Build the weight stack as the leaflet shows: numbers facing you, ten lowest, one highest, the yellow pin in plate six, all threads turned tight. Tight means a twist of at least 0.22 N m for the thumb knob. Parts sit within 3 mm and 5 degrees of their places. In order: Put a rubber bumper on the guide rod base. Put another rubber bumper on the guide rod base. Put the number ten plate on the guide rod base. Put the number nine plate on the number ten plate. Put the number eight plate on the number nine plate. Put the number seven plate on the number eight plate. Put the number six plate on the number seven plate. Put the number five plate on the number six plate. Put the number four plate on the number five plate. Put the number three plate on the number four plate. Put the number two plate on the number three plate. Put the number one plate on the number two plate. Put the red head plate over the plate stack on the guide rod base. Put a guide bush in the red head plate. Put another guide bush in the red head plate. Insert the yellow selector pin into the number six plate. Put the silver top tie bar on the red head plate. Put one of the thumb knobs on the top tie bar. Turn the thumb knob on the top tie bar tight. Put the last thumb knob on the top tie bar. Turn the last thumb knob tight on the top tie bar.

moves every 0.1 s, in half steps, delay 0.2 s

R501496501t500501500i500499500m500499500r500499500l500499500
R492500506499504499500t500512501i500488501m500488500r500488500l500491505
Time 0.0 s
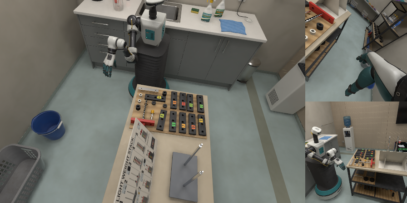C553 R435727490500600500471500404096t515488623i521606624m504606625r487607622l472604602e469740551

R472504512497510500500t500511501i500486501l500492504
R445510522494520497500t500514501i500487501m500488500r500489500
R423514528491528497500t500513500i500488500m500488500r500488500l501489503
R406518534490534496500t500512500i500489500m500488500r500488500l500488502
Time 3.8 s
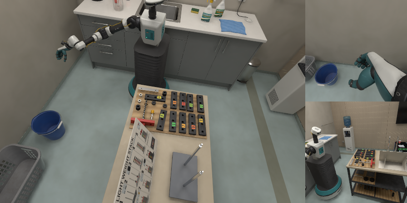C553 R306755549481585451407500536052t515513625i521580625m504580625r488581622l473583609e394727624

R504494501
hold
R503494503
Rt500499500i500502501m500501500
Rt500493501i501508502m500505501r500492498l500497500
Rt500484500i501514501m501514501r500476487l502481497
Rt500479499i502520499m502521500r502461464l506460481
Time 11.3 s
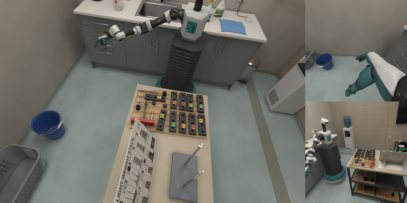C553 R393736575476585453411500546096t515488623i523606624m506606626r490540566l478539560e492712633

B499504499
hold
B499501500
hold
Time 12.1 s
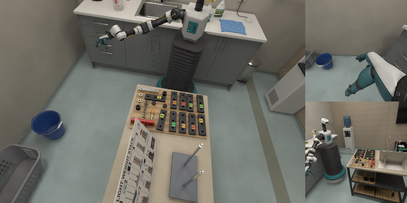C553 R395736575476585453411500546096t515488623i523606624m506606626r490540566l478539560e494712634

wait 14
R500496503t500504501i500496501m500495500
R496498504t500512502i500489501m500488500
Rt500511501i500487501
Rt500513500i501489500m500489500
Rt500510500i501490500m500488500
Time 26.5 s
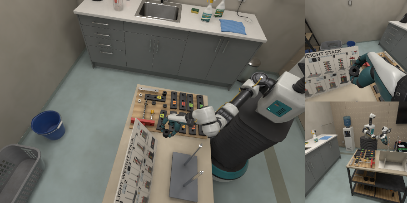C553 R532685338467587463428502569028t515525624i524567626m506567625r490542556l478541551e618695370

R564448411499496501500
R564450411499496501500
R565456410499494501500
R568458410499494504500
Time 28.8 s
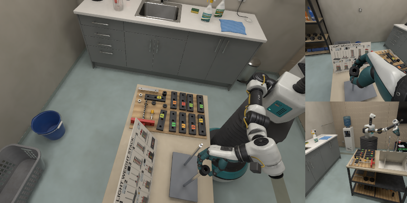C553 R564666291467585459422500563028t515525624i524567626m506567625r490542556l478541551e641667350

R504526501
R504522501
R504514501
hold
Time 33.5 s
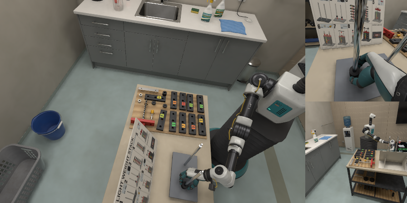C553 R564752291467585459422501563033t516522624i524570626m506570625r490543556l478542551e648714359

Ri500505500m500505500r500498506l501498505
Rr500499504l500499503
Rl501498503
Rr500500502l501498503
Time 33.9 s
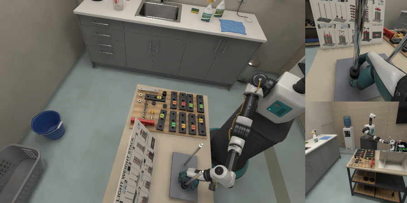C553 R564752291467585458422501563049t515515624i524579626m506579625r490540561l478540555e648714359

R506488506t500501500l501499503
R510476510t500499500i500501500m500501500r500500502
R516450513503500500500i500502500m500502500r500500502
R516424513506500500500r500500502l500500501
R511396508510498498500
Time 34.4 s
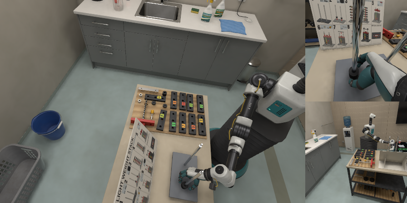C553 R565750292467585459422501563049t516515624i524579626m506579625r490540564l479539558e649715359

R501384501514498494500
R497376497518496493500
R497378497518494493500
R501376499518490493500
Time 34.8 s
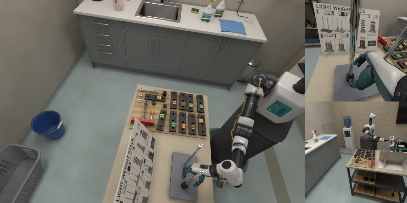C553 R566732294469588464422498562052t515514624i524580626m506580625r490540566l479539559e650710356

R503378500517490494500
R501376504518488496500
R497380509518486496500
R485384521516484496500
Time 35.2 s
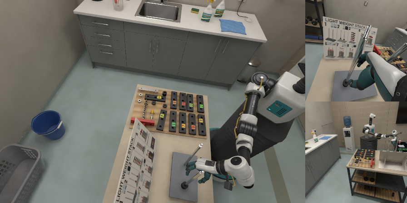C553 R566707293475593473418494557052t515514624i524580626m506580625r490540566l479539559e644694351

R471394539514482494500
R454426559508484494500
R437458576501486496500
R432498587497490497500
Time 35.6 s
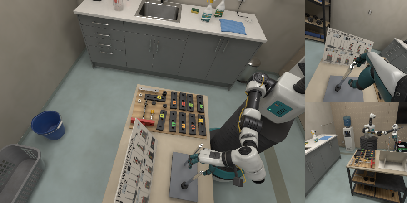C553 R563685298481597482412491547052t515514624i524580626m506580625r490540566l479539559e639677351

R435522593494494497500
R445540591493498499500
R449548593492498500500
R454554590490500502500
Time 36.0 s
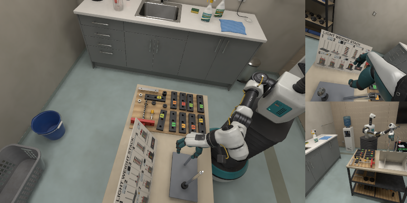C553 R549682315486597480408495540052t515514624i524580626m506580625r490540566l479539559e628683358

R456556591490500502500
R457560590490500502500
R459560591492500503500
R462564591492500503500
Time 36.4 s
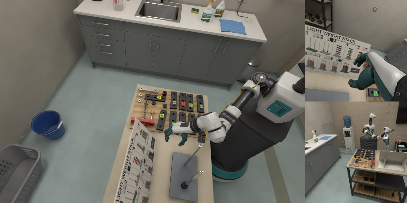C553 R539694333486595473408497539052t515514624i524580626m506580625r490540566l479539559e621700370

R463564590490500504500
R464564591490500504500
R464564591492500503500
R467562591492500503500
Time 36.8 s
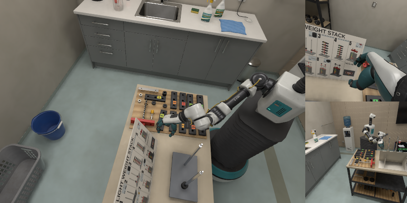C553 R530707351484593467408498539052t515514624i524580626m506580625r490540566l479539559e615714388

R467564591492500503500
R470564591492500503500
R470564594492502503500
R471560592490502504500
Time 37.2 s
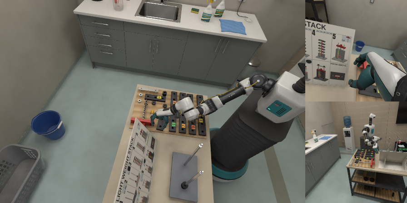C553 R522721370482590461408498539052t515514624i524580626m506580625r490540566l479539559e613723412

R473560591490500504500
R477556587492500503500
R481548577493500502500
R488536558493500502500
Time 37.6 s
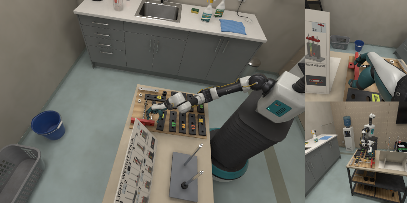C553 R516735389480587456408499540052t515514624i524580626m506580625r490540566l479539559e614724438

R492524540
R496512524
hold
hold
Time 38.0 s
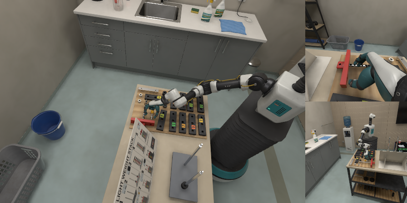C553 R512743401479585452408500539052t515514624i524580626m506580625r490540566l479539559e616721453

hold
B500501499
B499504490
B498510475
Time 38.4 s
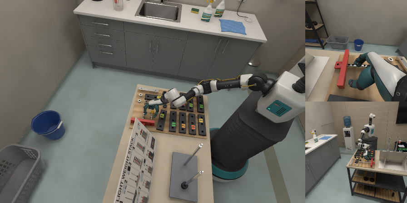C553 R512744402479585452408500540052t515514624i524580626m506580625r490540566l479539559e616720454

B496517459
B495524445
B495528435
B495530429
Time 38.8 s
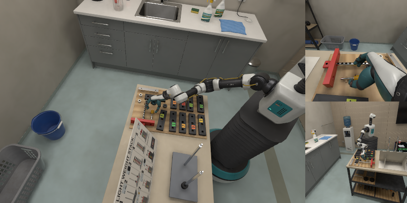C553 R517744417475585454412500547052t515514624i524580626m506580625r490540566l479539559e623720458

B494530430
B494528433
B495525441
B497520453
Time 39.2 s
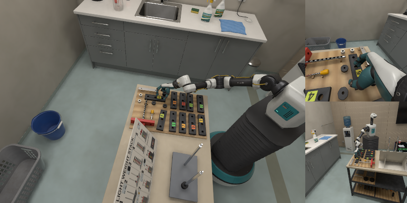C553 R535744449466585460423500564052t515514624i524580626m506580625r490540566l479539559e646720468

B498513469
B499506485
hold
hold
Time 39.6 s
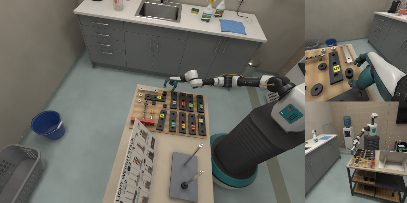C553 R549744466461585464431500573052t515514624i524580626m506580625r490540566l479539559e664720472

hold
hold
hold
hold
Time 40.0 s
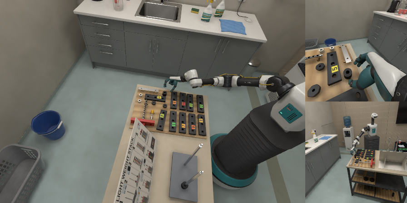C553 R548744467462585464432500573052t515514624i524580626m506580625r490540566l479539559e665720472

hold
R496508496
R487518490
R483526489
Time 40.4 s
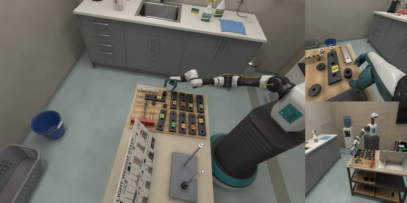C553 R549744467461585464432500573052t515514624i524580626m506580625r490540566l479539559e665720472

R483526489
R486526489499500501500
R489522489
R493520490
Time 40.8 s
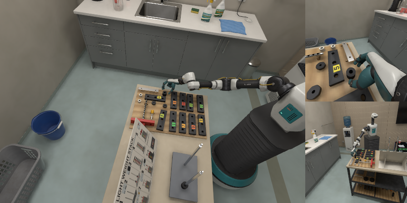C553 R545750465462585464431500573052t515514624i524580626m506580625r490540566l479539559e662724466

R496514490
R498506493
hold
hold
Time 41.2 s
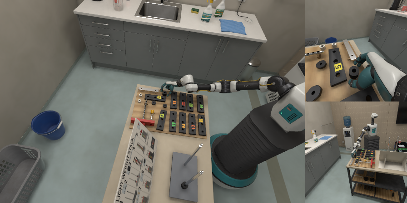C553 R543755463461585463431500573052t515514624i524580626m506580625r490540566l479539559e660726461

R503496500t500505500i500495500m500495500
hold
Rt499505500i500495500m500495500
Rt499504500i500494500m500495500
Rt500504500i500494500m500495500
